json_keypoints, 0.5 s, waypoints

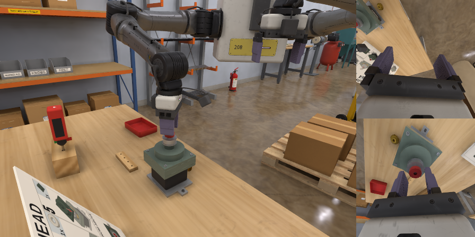R 525 -350 196, 0 0 -100, 98 -19 0, 41. L 490 -69 393, 0 0 -100, 0 100 0, 94. Base. Camera 1073 -327 467, -91 0 -41, -1 100 2
{"right": {"points": [524.8, -350.5, 315.9, 495.1, -344.4, 195.9, 554.8, -356.2, 195.9]}, "left": {"points": [490.3, -68.8, 512.8, 490.2, -11.7, 392.8, 490.3, -125.7, 392.8]}, "base": [0.0, 0.0, 0.000]}

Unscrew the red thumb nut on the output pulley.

{"right": {"points": [524.5, -349.3, 298.2, 494.8, -343.2, 178.2, 554.5, -355.0, 178.3]}, "left": {"points": [490.3, -68.6, 512.8, 490.2, -11.6, 392.8, 490.2, -125.6, 392.8]}, "base": [0.1, 0.1, 0.000]}
